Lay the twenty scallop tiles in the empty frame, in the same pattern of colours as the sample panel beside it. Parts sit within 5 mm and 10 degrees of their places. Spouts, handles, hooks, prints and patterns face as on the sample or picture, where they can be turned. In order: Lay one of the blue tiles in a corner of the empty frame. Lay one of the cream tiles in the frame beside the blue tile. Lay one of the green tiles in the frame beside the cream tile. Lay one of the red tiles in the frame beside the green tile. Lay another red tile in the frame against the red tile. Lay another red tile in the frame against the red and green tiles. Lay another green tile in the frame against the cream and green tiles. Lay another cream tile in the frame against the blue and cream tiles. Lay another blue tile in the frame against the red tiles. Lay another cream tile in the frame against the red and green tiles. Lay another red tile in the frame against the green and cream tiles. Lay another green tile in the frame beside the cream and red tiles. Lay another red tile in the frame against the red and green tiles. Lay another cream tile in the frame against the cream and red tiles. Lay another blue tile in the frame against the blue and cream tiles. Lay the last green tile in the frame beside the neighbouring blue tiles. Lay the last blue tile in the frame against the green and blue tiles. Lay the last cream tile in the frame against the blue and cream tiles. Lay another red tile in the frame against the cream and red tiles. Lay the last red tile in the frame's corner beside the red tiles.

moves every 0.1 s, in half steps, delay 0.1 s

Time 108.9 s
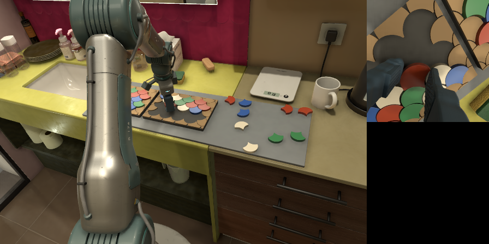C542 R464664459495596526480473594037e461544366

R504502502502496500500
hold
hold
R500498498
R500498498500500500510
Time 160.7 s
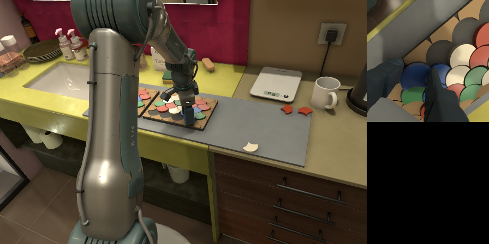C542 R483663437496598520482479596037e469536355

hold
R500496498
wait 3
R500502496
R502508496
R502508498
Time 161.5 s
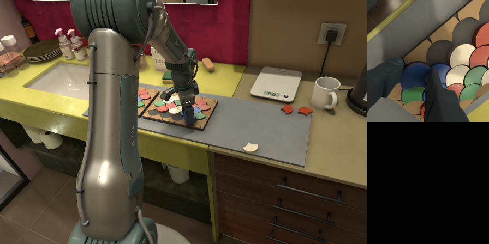C542 R483663437496598520481479596037e469536355

R504504504500498500500
R502500504500496500500
R502500502
R500500498
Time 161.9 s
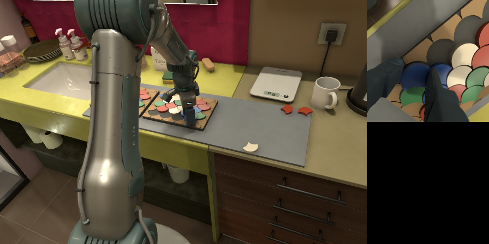C542 R483665438496598520481480596037e470538356

R500500498502500500510
R500498498500500500504
hold
hold
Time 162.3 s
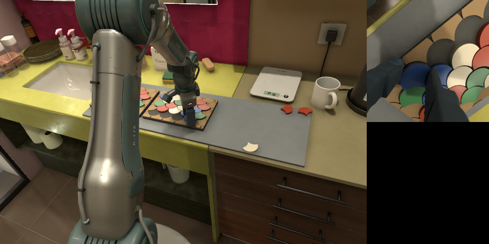C542 R484665438496598520480479596039e470538357

hold
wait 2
R500486498
R502474496502500500503
R514472484502494500500
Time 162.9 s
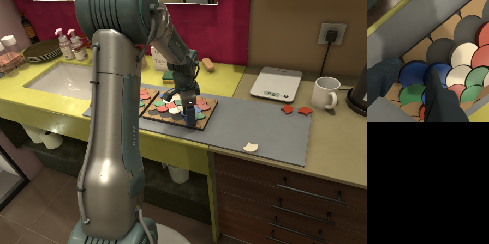C542 R484664438496598520480480596041e470538356

R532480468500488500500
R557490449498480500500
R578494434498472500500
R595498415498466500500
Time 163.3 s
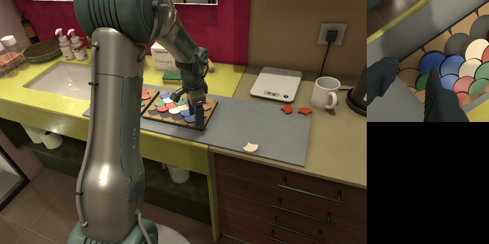C542 R492661431494598519470480593044e472535351

R605498408498462499500
R608498404499460497500
R606498406499462497500
R594502415498466499500
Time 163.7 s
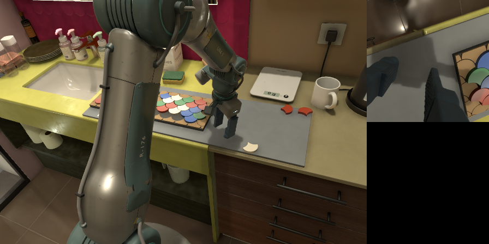C542 R513660413490598517446480582044e482533343

R581508429498470499500
R558516450497478498500
R537518468497486498500
R515512484
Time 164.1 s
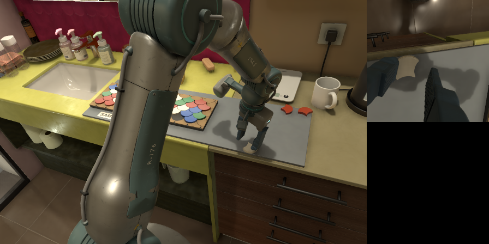C542 R528663400487598514432481570044e491533339

hold
hold
hold
hold
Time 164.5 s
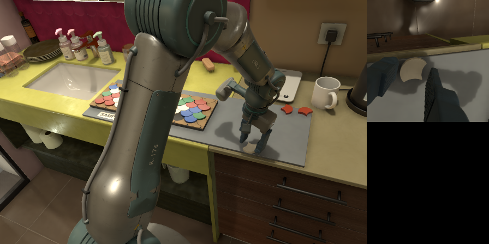C542 R530664399487598513430481569044e493534339

hold
R497498500
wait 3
R497510497
R497520497
R497524497
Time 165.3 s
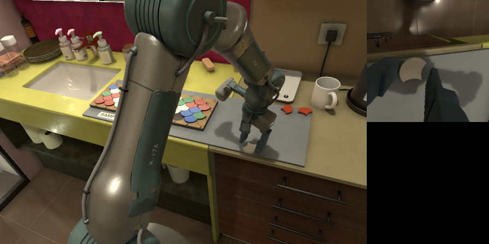C542 R529665399487598513430482569044e493535339

R498518499
R498510499
R498504499
hold
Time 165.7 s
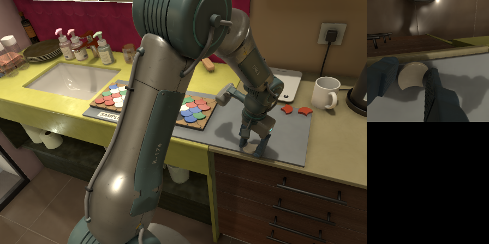C542 R529669399487598513430482569044e495536341

hold
R498498499500500500488
hold
hold
hold
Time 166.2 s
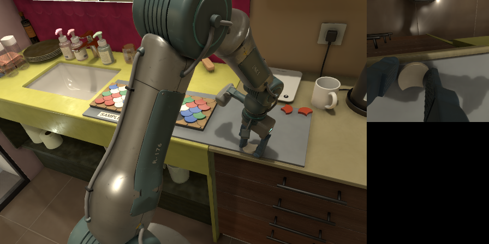C542 R529669399487598513430482569038e495536341

hold
R497498500500500500493
R497498500500500500504
hold
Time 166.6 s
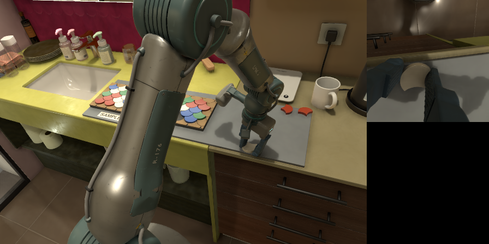C542 R529669399487598513430482569037e495536341

hold
hold
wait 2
R498480499
R496462499
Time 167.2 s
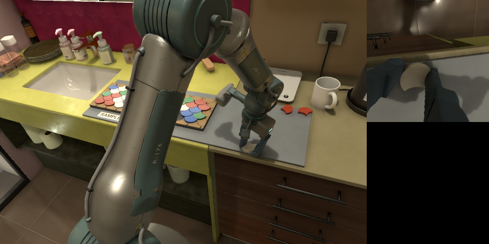C542 R529669399487598513430482569037e495537342

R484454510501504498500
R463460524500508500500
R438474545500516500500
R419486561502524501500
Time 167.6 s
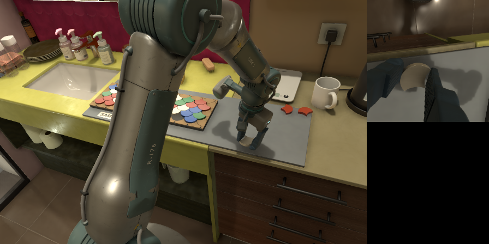C542 R526662401488598513432482571037e490533339

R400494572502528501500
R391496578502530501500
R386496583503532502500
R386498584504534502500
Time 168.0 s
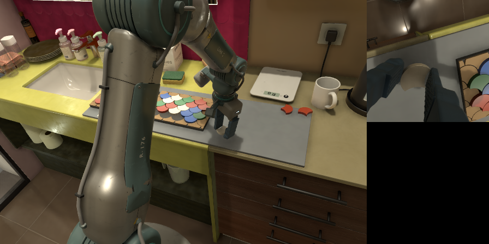C542 R508661415490598515447482583036e481532344

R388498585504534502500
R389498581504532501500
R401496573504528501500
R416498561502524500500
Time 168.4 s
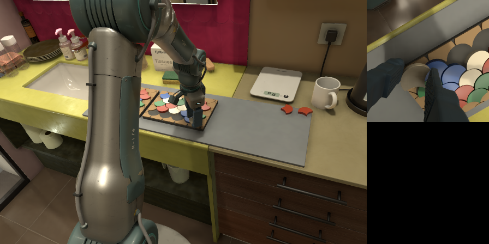C542 R485661432494598519468480593036e470534351

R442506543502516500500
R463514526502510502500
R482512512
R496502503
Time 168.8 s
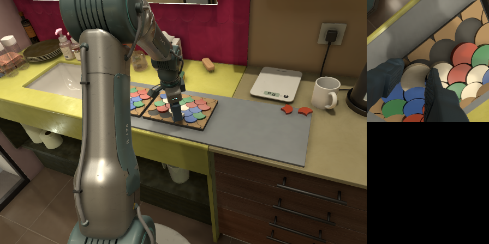C542 R471662442496598520480480596036e464537357

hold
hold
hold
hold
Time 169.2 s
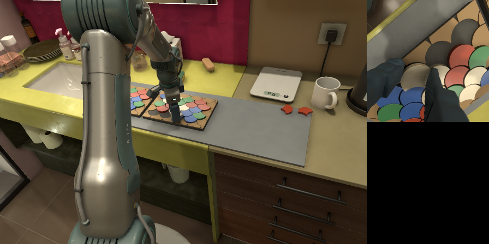C542 R471663442496598520481479596036e464538358

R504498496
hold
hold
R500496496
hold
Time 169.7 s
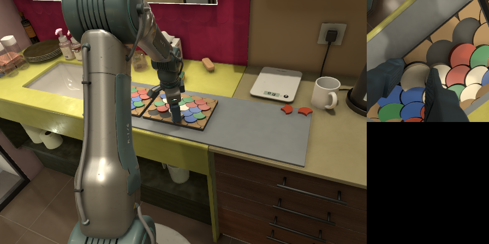C542 R471663442496598520481479596036e464538358

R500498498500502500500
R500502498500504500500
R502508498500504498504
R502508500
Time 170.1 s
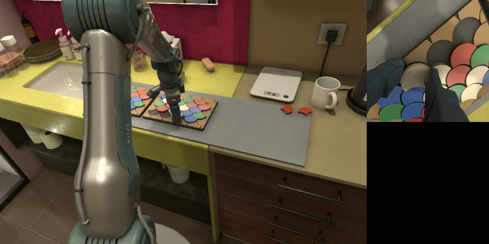C542 R471663442496598520482479596036e464538358

R502504504500498500500
R502500504
hold
hold
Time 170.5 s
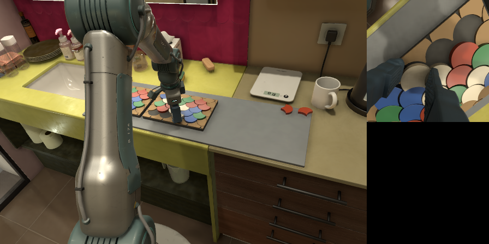C542 R471665443496598520482480596036e464539359

R500498498500500500510
R500498498500500500504
hold
hold
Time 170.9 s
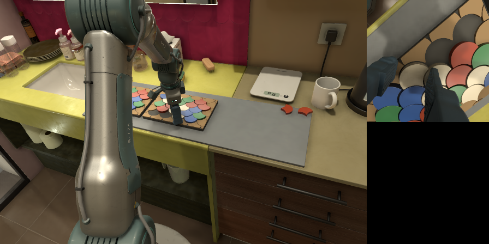C542 R471665443496598520482480596042e464539359

hold
hold
R500484498
R504474496500496500505
R519472496502486500500
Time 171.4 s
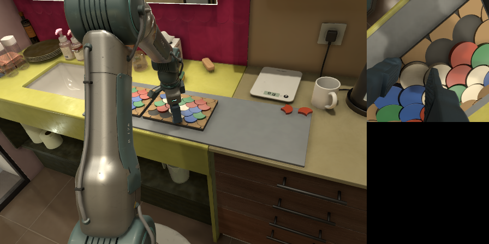C542 R471664443496598520482480596040e464539359

R539482492500470500500
R568490490500448500500
R591494486500428500500
R611498483500414500500
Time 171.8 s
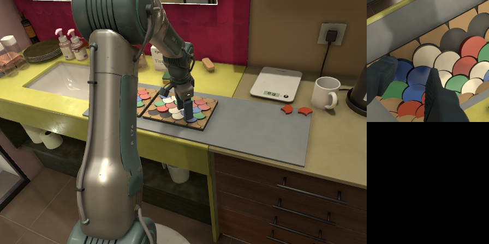C542 R481661442491598518456480588045e468538357

R622498481498404499500
R627498481498398499500
R629498481499398499500
R627498480502398499500
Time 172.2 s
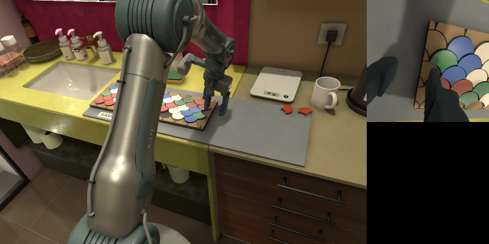C542 R506660439482598508411480541045e483544360

R625498481501398497500
R625498481500398498500
R625498483498400498500
R627498481500400498500
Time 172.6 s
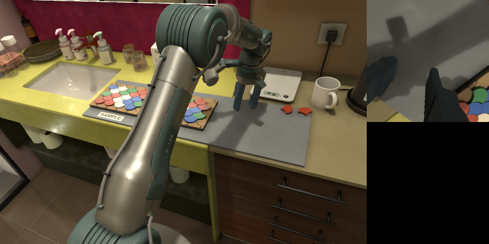C542 R529660436481598497404481480045e497555365

R625498482501398496500
R625498481500398496500
R625498483500398497500
R626498485500398497500
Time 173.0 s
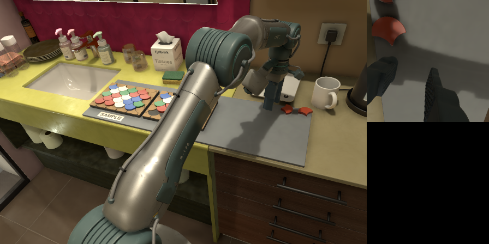C542 R559660432489598485448481417045e509570368

R623500483501400497500
R609502484500412496500
R591506487501426496500
R564512493502446496500
